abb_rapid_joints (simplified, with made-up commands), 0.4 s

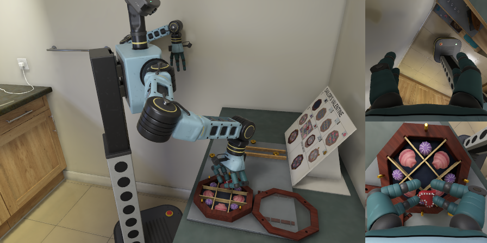R joints 92 112 -118 126 -105 83 94, 217 -451 57, -23 -4 -97, -22 98 1, 14, tips 19 -16 108, 19 15 107, -19 20 110, -19 -20 110. L joints 110 95 -87 130 -76 108 -53, 321 359 285, 0 0 -100, 0 -100 0, 112, tips 19 66 131, 19 -66 131, -19 -66 131, -19 66 131. Torso joints 752. Base. Camera -134 -1072 662, 28 85 -44, 94 -33 -4
T_ROB_R: MoveAbsJ [92.3,112.3,-118.2,126.4,-105.4,83.4,94.2], v10, fine, tool0;
T_ROB_R: g_MoveTo 14.0;
T_ROB_R: Set_thumb [18.5,-15.6,107.8];
T_ROB_R: Set_index [18.6,14.6,106.9];
T_ROB_R: Set_middle [-18.6,19.9,109.7];
T_ROB_R: Set_ring [-18.6,-19.8,109.7];
T_ROB_L: MoveAbsJ [109.7,94.5,-87.1,129.8,-76.4,108.2,-52.6], v10, fine, tool0;
T_ROB_L: g_MoveTo 111.7;
T_ROB_L: Set_thumb [18.8,65.8,130.9];
T_ROB_L: Set_index [18.6,-66.0,131.1];
T_ROB_L: Set_middle [-18.6,-66.1,131.1];
T_ROB_L: Set_ring [-18.6,66.2,131.0];
Set_torso [752.3];
Set_base [0.0,0.0,0.0];

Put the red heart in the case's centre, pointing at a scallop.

T_ROB_R: MoveAbsJ [89.1,119.0,-118.4,126.8,-107.8,80.7,91.1], v100, fine, tool0;
T_ROB_R: g_MoveTo 14.3;
T_ROB_R: Set_thumb [18.5,-15.6,108.0];
T_ROB_R: Set_index [18.6,14.5,107.0];
T_ROB_R: Set_middle [-18.6,14.0,106.8];
T_ROB_R: Set_ring [-18.6,-14.0,107.0];
T_ROB_L: g_MoveTo 111.5;
T_ROB_L: Set_thumb [18.9,65.9,130.9];
T_ROB_L: Set_index [18.6,-65.9,131.8];
T_ROB_L: Set_ring [-18.6,66.1,131.0];
